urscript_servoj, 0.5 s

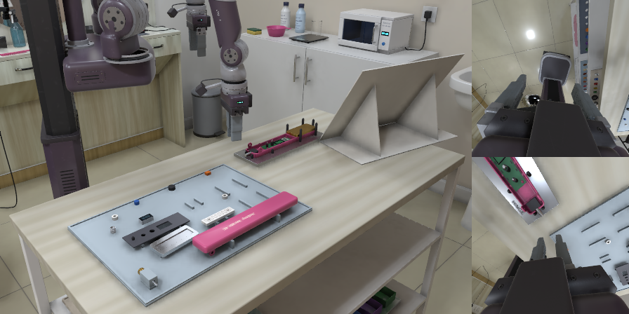R joints 33 14 57 97 1 13 -33, 307 -350 98, 0 0 -100, -2 -100 0, 23. L joints -16 12 13 128 0 26 16, 333 108 235, 0 0 -100, 0 -100 0, 94. Torso joints 820. Base. Camera -70 -1414 572, 30 85 -43, 94 -34 0
servoj([0.5790, 0.2393, 0.9875, 1.6865, 0.0141, 0.2284, -0.5762]) # right
rq_move(193) # right
servoj([-0.2865, 0.2122, 0.2342, 2.2372, 0.0006, 0.4592, 0.2859]) # left
rq_move(0) # left
set_torso([0.820])
set_base([0.000, 0.000, 0.0000])

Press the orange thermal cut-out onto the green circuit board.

servoj([0.6695, 0.2018, 1.0089, 1.7475, 0.0201, 0.1880, -0.3052]) # right
set_base([0.000, 0.000, 0.0001])
